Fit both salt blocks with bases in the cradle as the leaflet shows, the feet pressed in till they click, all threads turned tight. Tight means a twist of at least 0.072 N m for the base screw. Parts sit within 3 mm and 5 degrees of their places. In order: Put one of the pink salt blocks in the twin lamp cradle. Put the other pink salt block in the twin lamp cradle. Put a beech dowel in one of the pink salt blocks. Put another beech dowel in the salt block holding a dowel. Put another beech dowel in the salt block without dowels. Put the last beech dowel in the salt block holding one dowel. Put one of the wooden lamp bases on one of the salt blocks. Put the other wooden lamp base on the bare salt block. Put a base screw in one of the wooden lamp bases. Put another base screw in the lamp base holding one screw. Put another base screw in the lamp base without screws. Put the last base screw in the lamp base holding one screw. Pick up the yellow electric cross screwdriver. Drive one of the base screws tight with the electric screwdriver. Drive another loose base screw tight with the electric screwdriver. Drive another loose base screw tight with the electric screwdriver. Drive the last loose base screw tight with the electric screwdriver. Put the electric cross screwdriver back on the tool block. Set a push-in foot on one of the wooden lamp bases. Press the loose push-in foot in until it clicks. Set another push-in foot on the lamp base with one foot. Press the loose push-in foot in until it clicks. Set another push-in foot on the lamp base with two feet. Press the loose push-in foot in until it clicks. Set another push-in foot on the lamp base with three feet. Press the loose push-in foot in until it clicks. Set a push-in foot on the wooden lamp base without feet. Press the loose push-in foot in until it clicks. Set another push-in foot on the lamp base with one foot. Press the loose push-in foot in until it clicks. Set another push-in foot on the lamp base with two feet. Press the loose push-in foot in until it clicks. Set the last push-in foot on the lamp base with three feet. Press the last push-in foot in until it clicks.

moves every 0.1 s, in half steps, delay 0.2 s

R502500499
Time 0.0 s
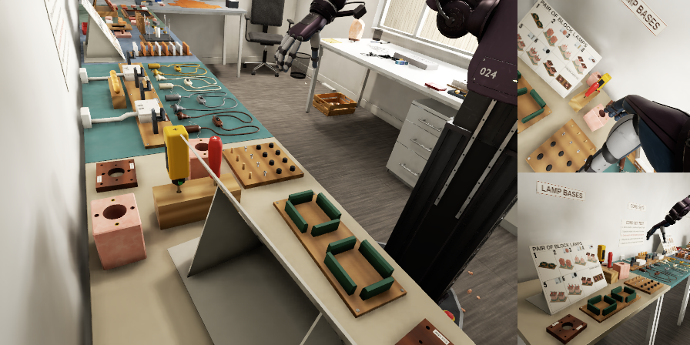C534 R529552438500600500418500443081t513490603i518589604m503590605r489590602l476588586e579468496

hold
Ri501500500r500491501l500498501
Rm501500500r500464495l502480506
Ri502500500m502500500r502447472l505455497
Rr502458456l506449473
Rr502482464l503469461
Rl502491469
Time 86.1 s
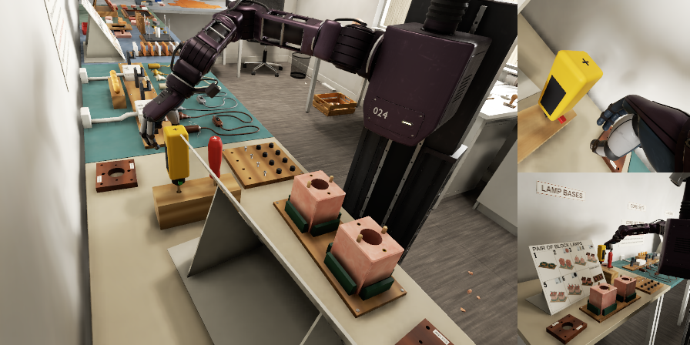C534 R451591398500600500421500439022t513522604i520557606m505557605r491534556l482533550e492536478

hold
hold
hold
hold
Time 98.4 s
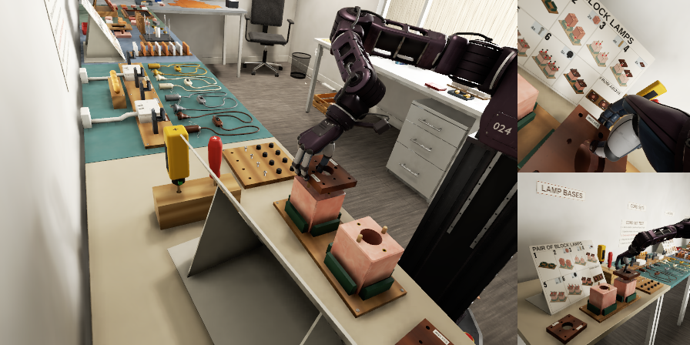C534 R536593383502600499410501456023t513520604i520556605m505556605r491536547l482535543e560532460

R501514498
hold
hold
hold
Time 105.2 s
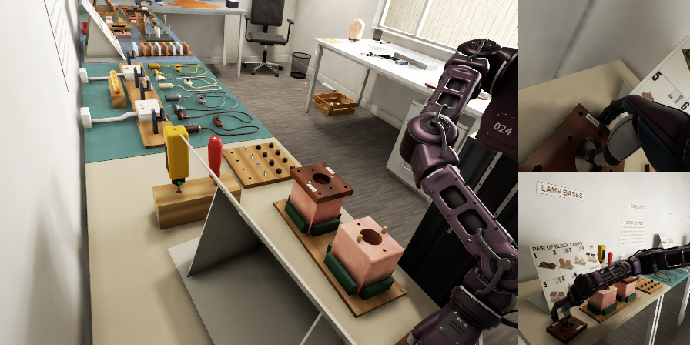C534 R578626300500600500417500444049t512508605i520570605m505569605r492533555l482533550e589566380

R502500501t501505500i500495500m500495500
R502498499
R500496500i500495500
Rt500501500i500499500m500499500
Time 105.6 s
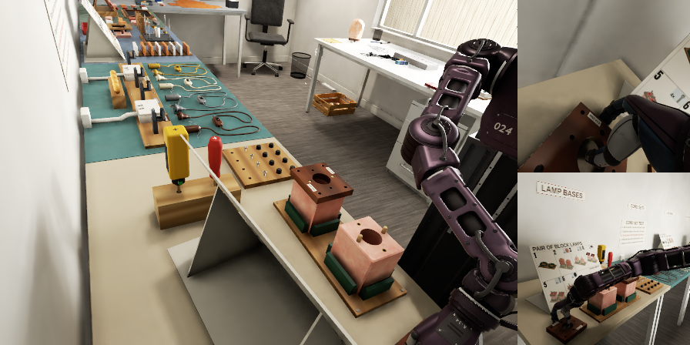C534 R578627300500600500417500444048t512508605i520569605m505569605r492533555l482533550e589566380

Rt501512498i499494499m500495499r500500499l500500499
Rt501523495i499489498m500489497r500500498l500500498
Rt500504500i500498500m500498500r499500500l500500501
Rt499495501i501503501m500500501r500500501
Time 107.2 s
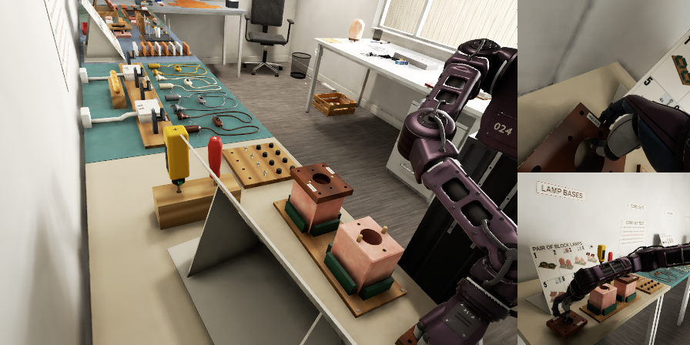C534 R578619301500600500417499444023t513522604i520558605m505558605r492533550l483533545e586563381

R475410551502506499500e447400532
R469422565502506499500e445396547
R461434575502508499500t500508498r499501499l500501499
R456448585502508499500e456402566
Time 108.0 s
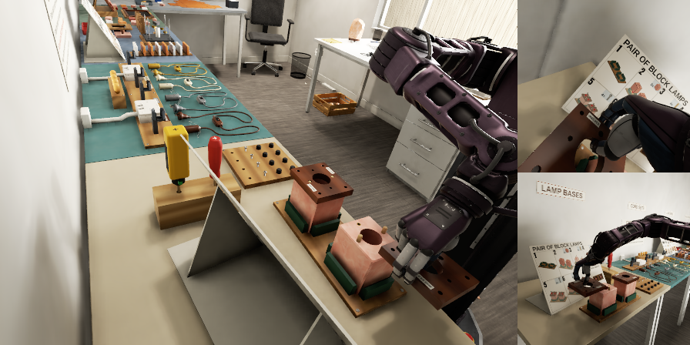C534 R566590323499600499412499452023t513522604i519558605m505558605r491535547l482535543e568529399

R459508576502504499500
R472514554502504499500
R486518531
R497518513
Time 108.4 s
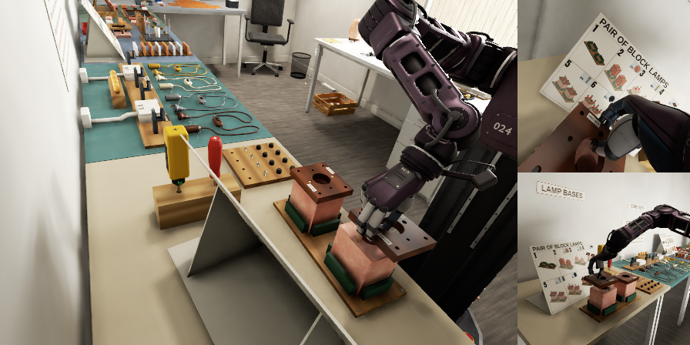C534 R557589341500600500411499455023t513522604i519558605m505558605r491535547l482535543e563520413

R501510504
hold
hold
hold
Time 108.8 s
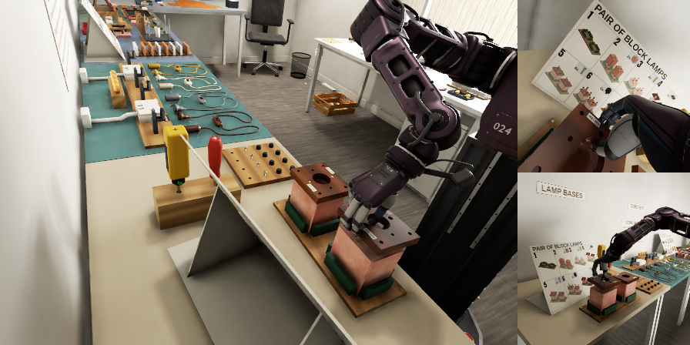C534 R554593345500600500410500456023t513522604i519558605m505558605r491535547l482535543e561522417

hold
R503498497
hold
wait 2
R501504498503500497500
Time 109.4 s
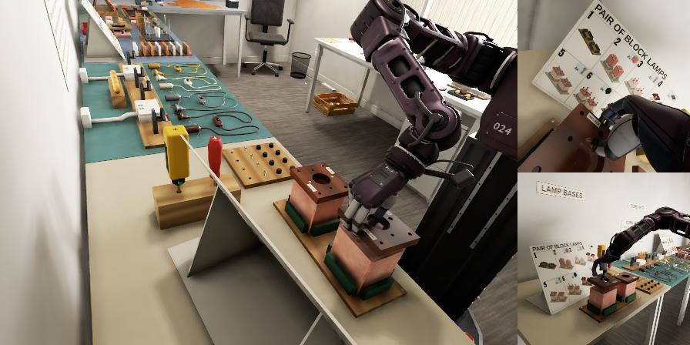C534 R554593345500600500410500457023t513522604i519558605m505558605r491535547l482535543e561522416

R501510498507500494500
R501516498507500494500
R501518498505500496500
R502512499
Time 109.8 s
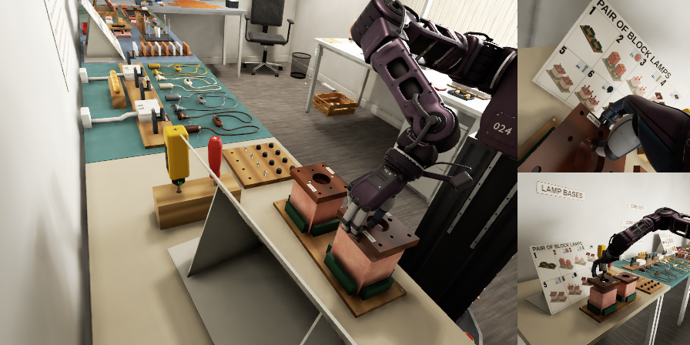C534 R554594345502600503410503457023t513522604i519558605m505558605r491535547l482535543e561523416

R502504499
hold
hold
hold
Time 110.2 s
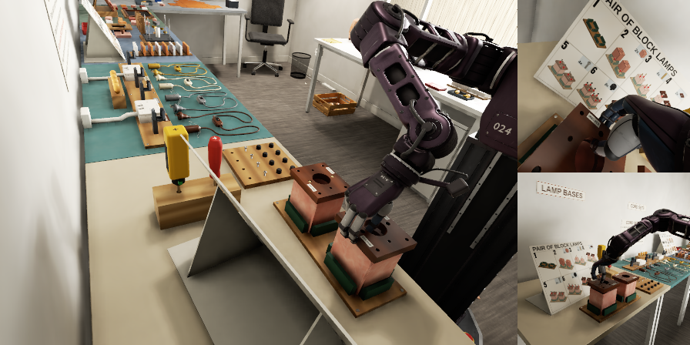C534 R554596345503600504410505457023t513522604i519558605m505558605r491535547l482535543e561524414

R504508499
R504516499
R504516499
hold
hold
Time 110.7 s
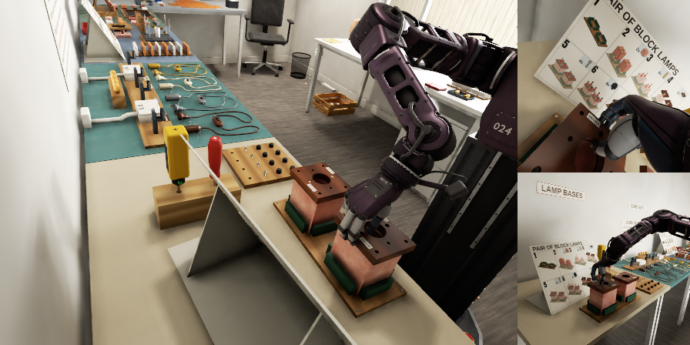C534 R554598344503600504410505457023t513522604i519558605m505558605r491535547l482535543e561525414

Rt501506499i500498500r500501500
Rt500502500i500499500m500499500
Rt500499500i500501500m500501500r500499500
Rt500497500i500503500m500503500r500499500
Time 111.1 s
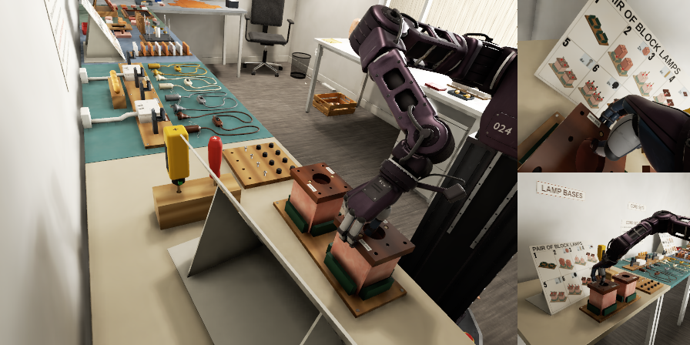C534 R554599344503600504410505457024t513522604i520559605m505558605r491536547l482535543e561526414

Rt500495500i500505500m500505500
Rt500488500i500510500m500511500r500499503l500500502
Rt500490500i500508500m500508500l500499503
Rm500505500r500499506l500499505
hold
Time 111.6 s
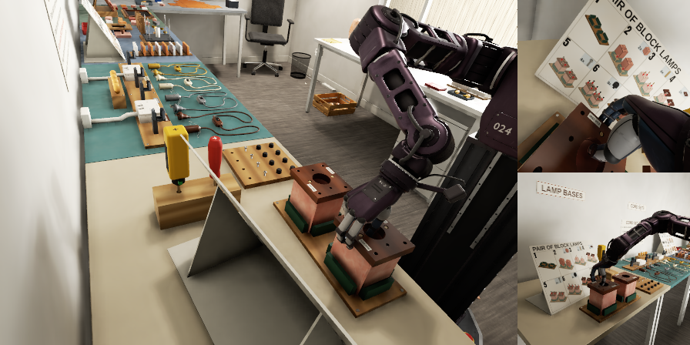C534 R554599344503600504410505457041t512513604i520567605m506567605r492534549l482534544e561526414

Rl501499503
R502494499r500500502l501499502
R502476499l500500501
R502454499l500500501e504470507
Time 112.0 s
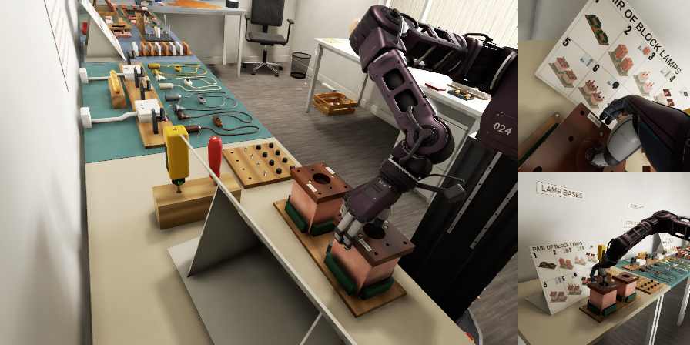C534 R554599344504600504410505457048t512509604i520569605m506569605r492533554l482533549e561526414

R504444501e507462509
R504448501
R504466499
hold
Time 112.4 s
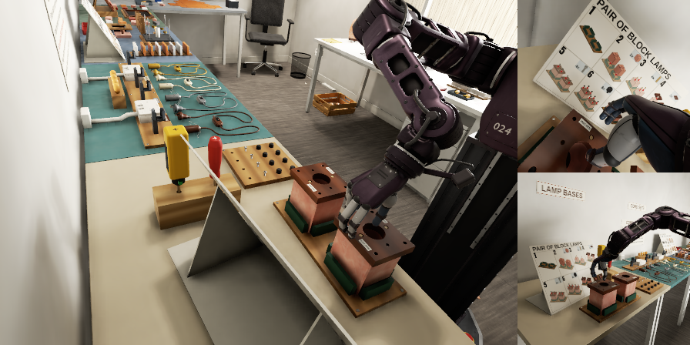C534 R554591345503600504410505457048t512509604i520569605m506569605r492533555l482533550e562521415

R502496499
hold
hold
R490498524500498500500t500512500i500488500m500488500
R476498548
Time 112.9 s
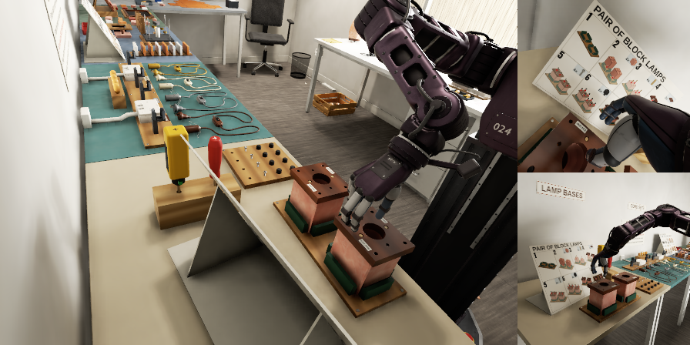C534 R554588345504600504410505457048t512509604i520569605m506569605r492533555l482533550e562519416

R463498575500496500500t500505500i500495500m500495500
R459498591500494500500t501508498i500497499m500498499r500501500l500500499e486498597
R455498598498492501500t500502500i500497500m500497500l501500500e491498608
R453498599498492501500t500502500l501500500
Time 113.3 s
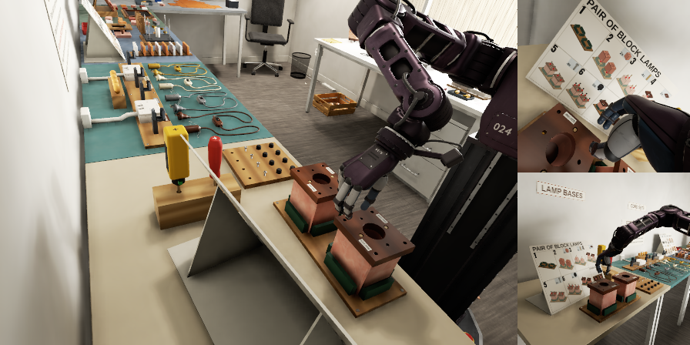C534 R550588353503600504411505455028t512519604i520559605m506559605r492533555l482533550e560519425

R453500599500492500500t500506499i500497500m500496499
R453500599500492500500t500501500i500500501m500499500e509534614
R453502599501492502500t501507498i500496499m500496499l500500499
R452504601499490502500t500497501i500501500m500501501l499500500
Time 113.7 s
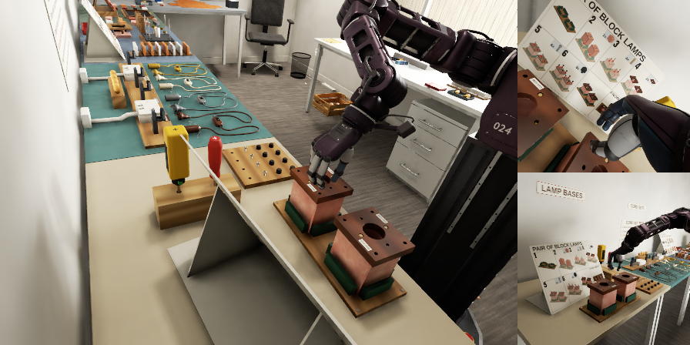C534 R540588373503600503413504450021t513523604i520556605m506556605r492534555l483533550e559520448

R451504599498490501500
R451506599498490501500l500500501e537538595
R451508599501490502500e538542583
R452510601501490502500e539534570
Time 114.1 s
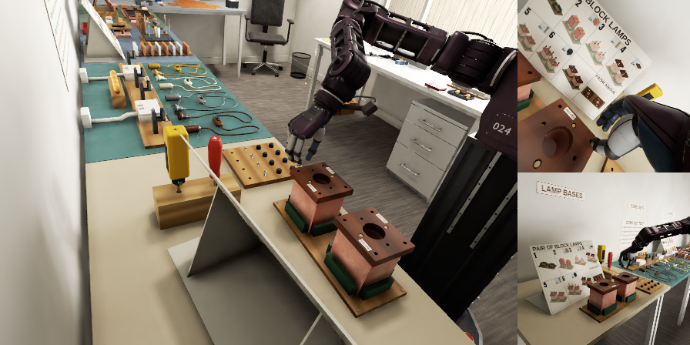C534 R530588393502600502417503445020t513524604i520556605m506556605r492534555l482533550e564527469

R451512599500490500500
R453512597498490501500
R453516597499490502500
R453520597499490502500
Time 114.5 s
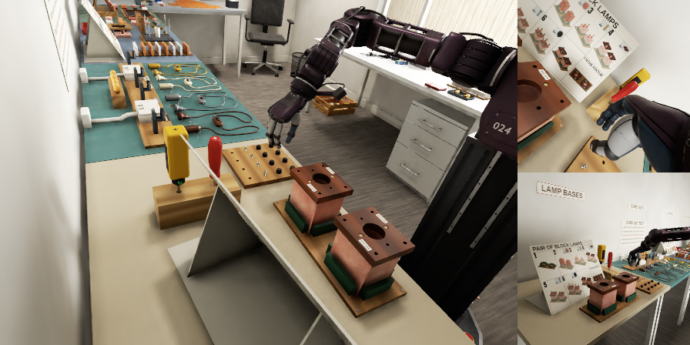C534 R521590413502600502421503439022t513522604i520557605m506556605r492534555l482533550e572534484

R453524597501490502500
R454528596501490502500
R453536592501490502500
R456544587501492502500
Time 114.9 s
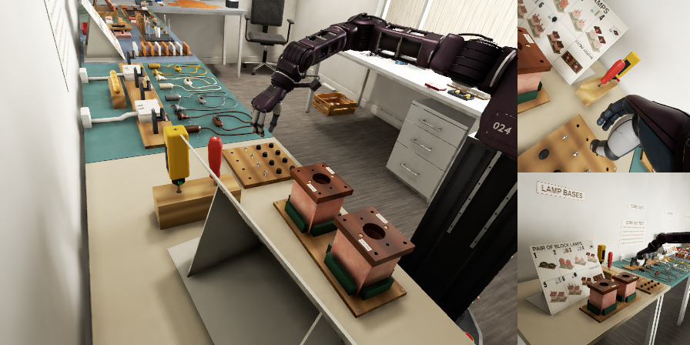C534 R511594433501600501425501434022t513522604i520557605m506556605r492534555l482533550e578538491

R463556575501494502500
R473564558501494502500
R485562533
R494554514
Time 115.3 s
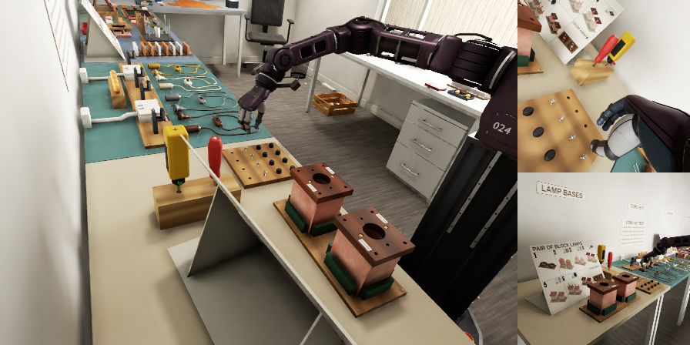C534 R502603451501600500429500430022t513522604i520557605m506556605r492534555l482533550e577540490

R499532504
R502512499
hold
hold
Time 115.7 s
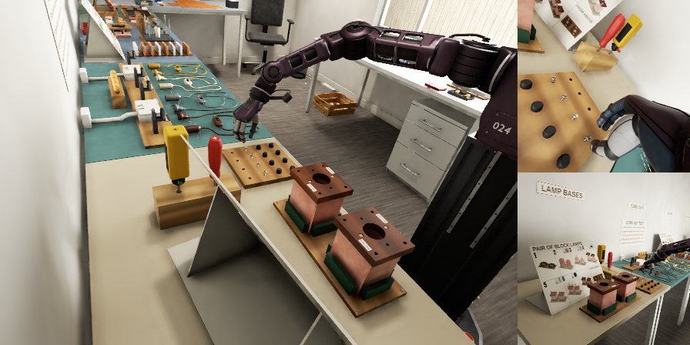C534 R500614456500600500430500428022t513522604i520557605m506556605r492534555l482533550e574543486

hold
hold
R503514497
R503530497
R503538497
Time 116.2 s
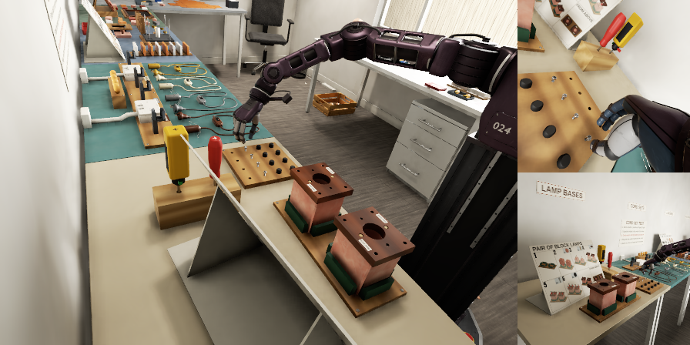C534 R500615455500600500430500428022t513522604i520557605m506556605r492534555l482533550e574543486

R501532498
R502518499
R502506499
hold
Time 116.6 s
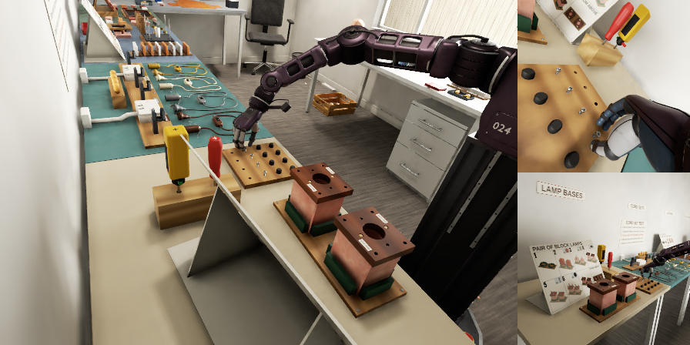C534 R500622455500600500430500428022t513522604i520557605m506556605r492534555l482533550e572546484

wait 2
Rt500505500i500496500m500495500
hold
Rt500505500i500495500m500495500
Rt500504500i500495500m500495500
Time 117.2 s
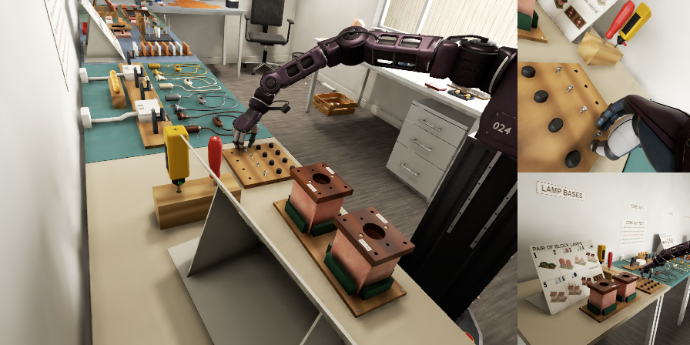C534 R500622455500600500430500428020t513523604i520556605m506555605r492534555l482533550e572546483

Rt500504500i500495500m500495500
Rt500504500i500495500m500495500
Rt500504500i500495500m500495500
Rt500504500i500495500m500495500
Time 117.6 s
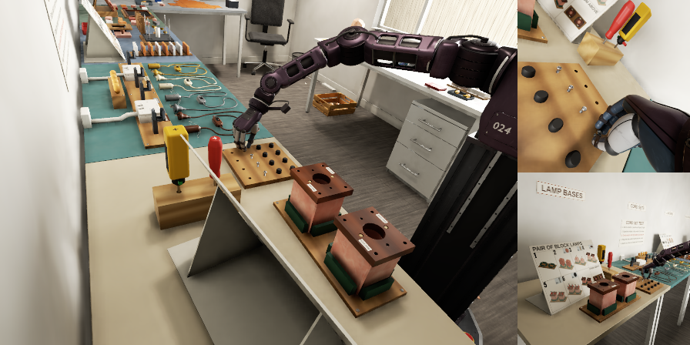C534 R500622455500600500430500428008t513529604i520550605m506548605r492534555l482533550e572546483

Rt500502499i500499499m500499499
Rt500504499i499499499m499499499r500500499l500500499
R503490497t500505498r500500498l500500498
R503476497t500506498i499497499m500497499
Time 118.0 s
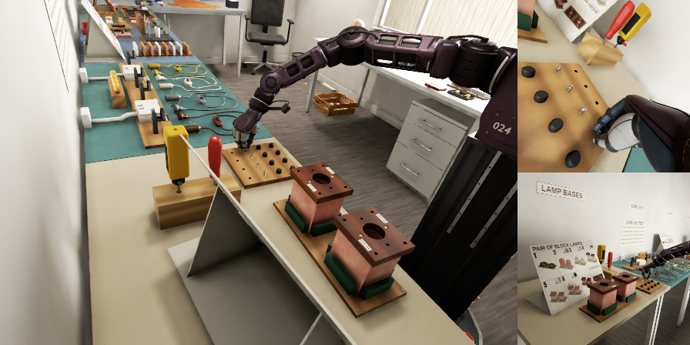C534 R500622455500600500430500428003t513530605i520546606m506545606r492534555l482533550e572546483

R503456497t500505499r500500498l500500498
R507438494
R515424479
R526414459
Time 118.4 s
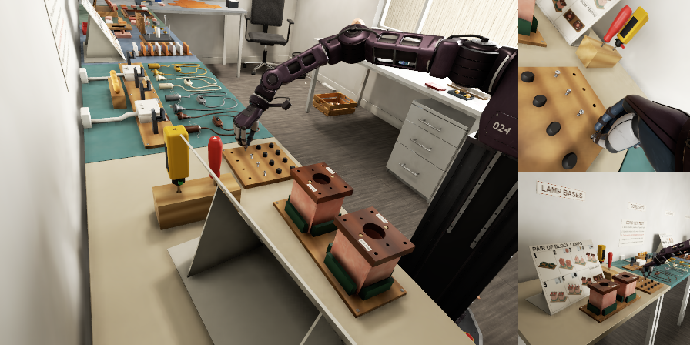C534 R500618455500600500430500428002t513531604i520547605m505545606r492534553l482533548e573544485

R535414440
R544424427
R551436417
R555448409
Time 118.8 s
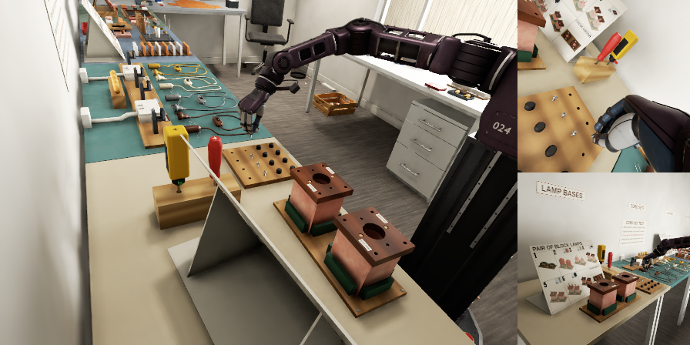C534 R504602448500600500430500428002t513531605i520546605m506544605r492534552l482533547e578541491

R556458405
R557462401
R557468401
R558474403
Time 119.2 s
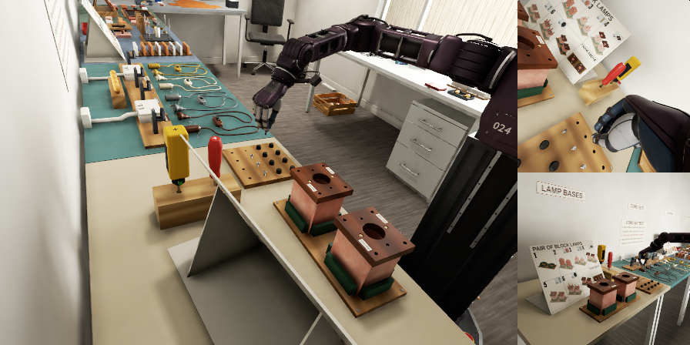C534 R514591431499600501430500428002t513531605i520546605m506544605r492534552l482533547e579539492

R560480402
R561482400e466478453
R561484400e464472448
R559486400
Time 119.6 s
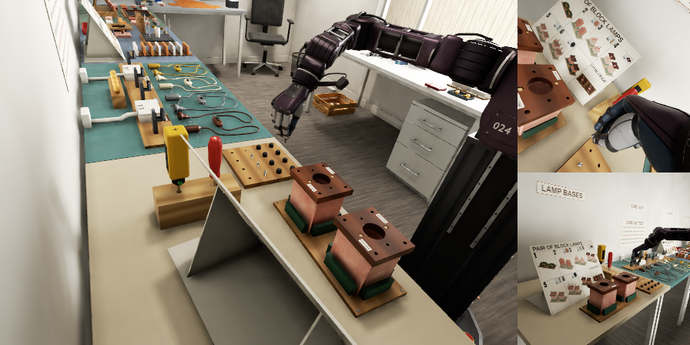C534 R525586411499600501430500428002t513531605i520546605m506544605r492534552l482533547e574537486

R559490400498500499500
R560492398
R560494398
R561496400
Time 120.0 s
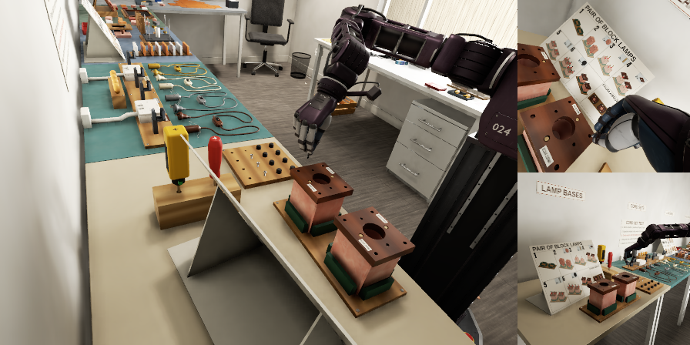C534 R537583391500600500430500428002t513531605i520546605m506544605r492534552l482533547e566532474

R561500400e474482399
R561502400e480482393
R561504400
R561506400
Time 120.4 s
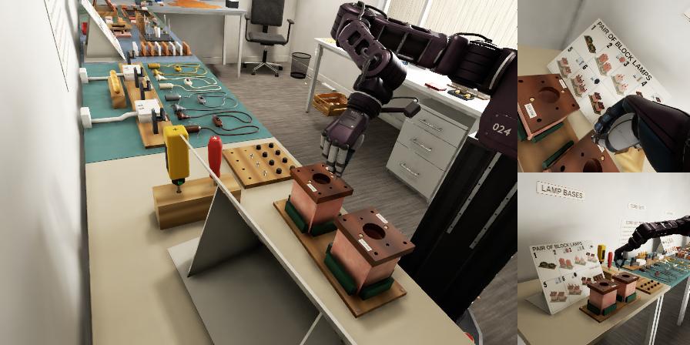C534 R548582371500600500430500428002t513531605i520546605m506544605r492534552l482533547e559528455

R558510405
R556514411
R544518429e511506416
R529522454
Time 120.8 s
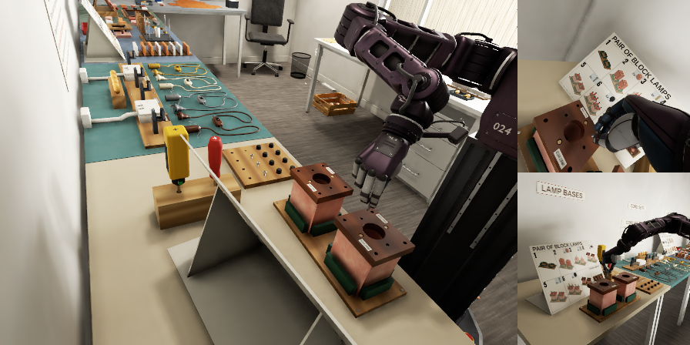C534 R559584351500600500430500428002t513531605i520546605m506544605r492534552l482533547e558527433

R516518477
R508510492
hold
hold
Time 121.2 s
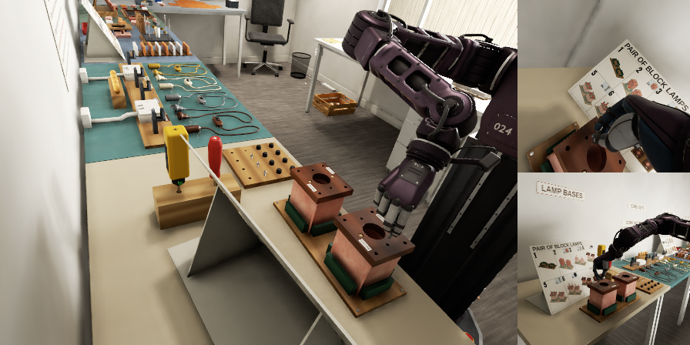C534 R566588340500600500430500428002t513531605i520546605m506544605r492534552l482533547e559529420

R504506501
R509512502
R506512500
R504508499
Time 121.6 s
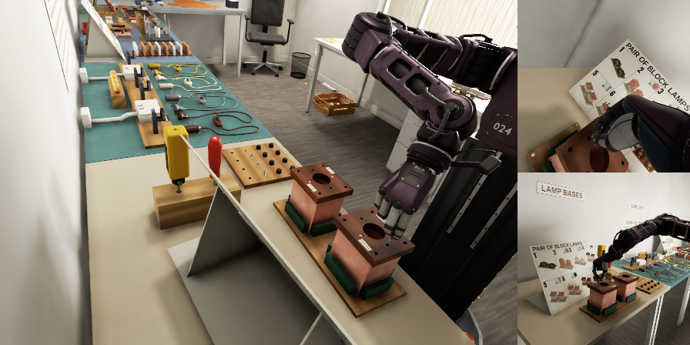C534 R566589340500600499430500428002t513531605i520546605m506544605r492534552l482533547e559530420

R500506500
R498506501
R498506499
R499504498
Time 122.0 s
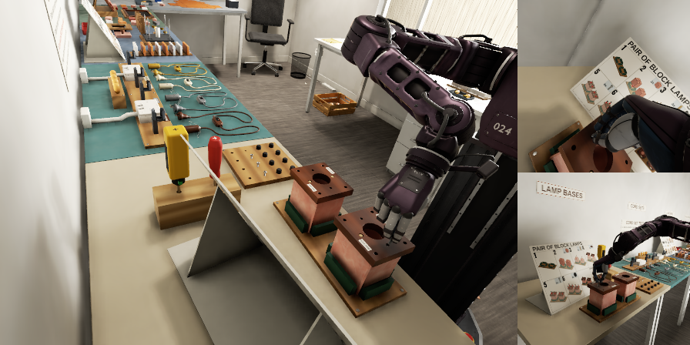C534 R566591340500600500430500428002t513531605i520546605m506544605r492534552l482533547e559531419

hold
R502500499
hold
hold
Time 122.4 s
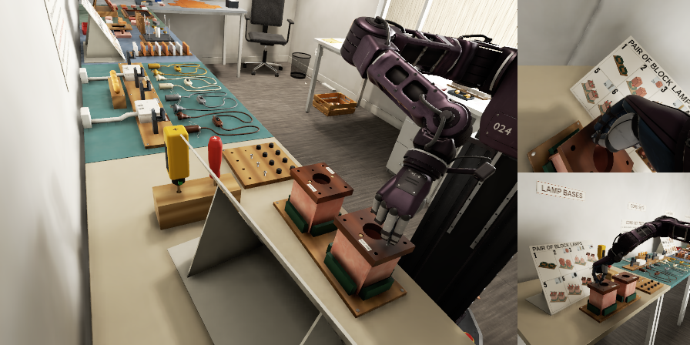C534 R566592340500600500430500428002t513531605i520546605m506544605r492534552l482533547e559532420

R502504499
R502510499
R504514499m500499500l501501499
R504512501
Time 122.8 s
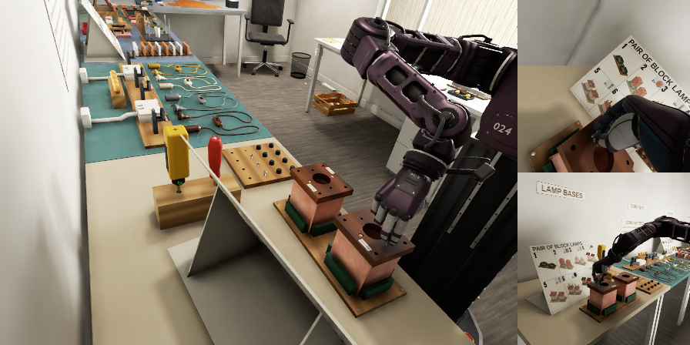C534 R566593340500600500430500428002t513531605i520546605m506544605r492534552l482533547e559532420

R504508501
hold
hold
hold
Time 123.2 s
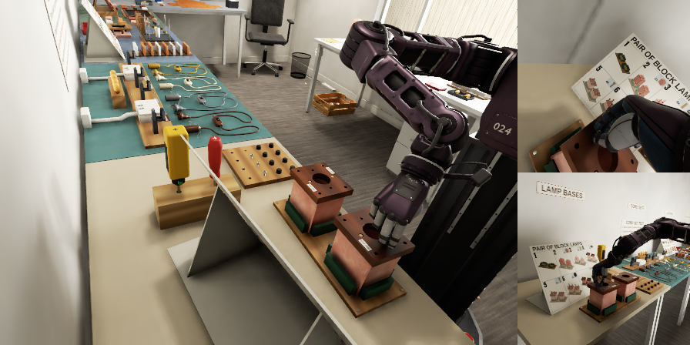C534 R566595340500600500430500428002t513531605i520546605m506545606r492534552l482534547e559534419

Rt500503499i500499500
Rt501500500i500499500m500499500
Rt500498500i500503500m500502500
Rt500496500i500505500m500505500
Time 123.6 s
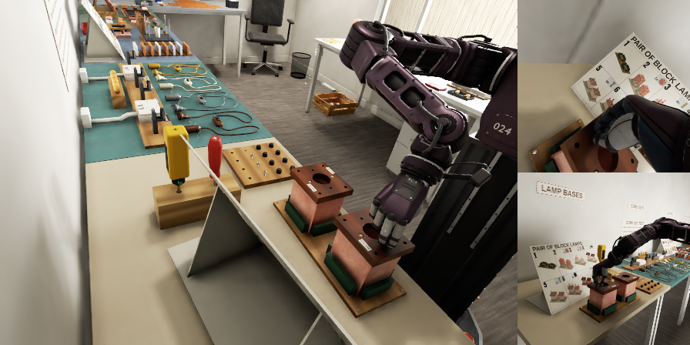C534 R566595340500600500430500428002t513531605i520546606m506545606r492534552l482534547e559534419

Rt500490500i500511500m500514500r500500501l500500501
Rt500492499i500508500m500512499r500500502
R502498499t500496499m500507499l500499502
Rm500501500r500500502l500499502
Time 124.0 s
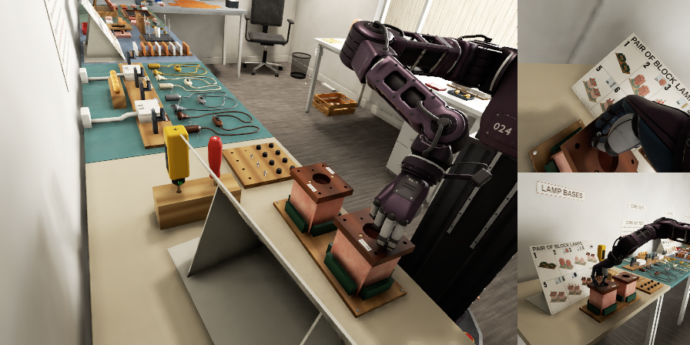C534 R566595340500600500430500428018t513524605i520554605m506554606r492534553l482534547e559534419

Rm500499500
Rl500500501
R502490499l500500501
R501474502
R497466511
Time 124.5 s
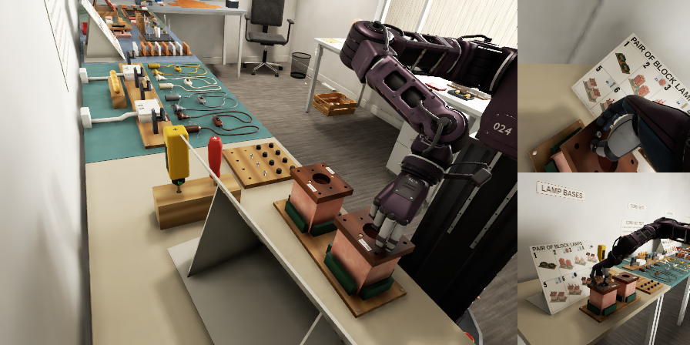C534 R566595340500600500430500428022t513522604i520557605m506557605r492534555l482533549e559534419

R488472524
R477478544e493480550
R463480567
R453482584
